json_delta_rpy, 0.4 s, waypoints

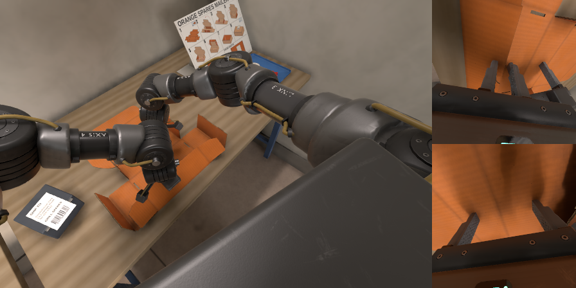R 569 -65 17, -7 25 -97, -96 -27 0, 98. L 469 -60 56, 40 -3 -92, 89 25 38, 24. Base. Camera 107 -38 686, 49 -30 -82, -53 -85 0

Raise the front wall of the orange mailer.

{"right": {"position": {"x": 0.0, "y": 0.0, "z": -12.1}, "rotation": {"roll": 0.2, "pitch": -0.7, "yaw": 0.4}, "grip": 0.90}, "left": {"position": {"x": -36.0, "y": -1.0, "z": 30.0}, "rotation": {"roll": 0.1, "pitch": 0.8, "yaw": 0.1}, "grip": 0.16}}
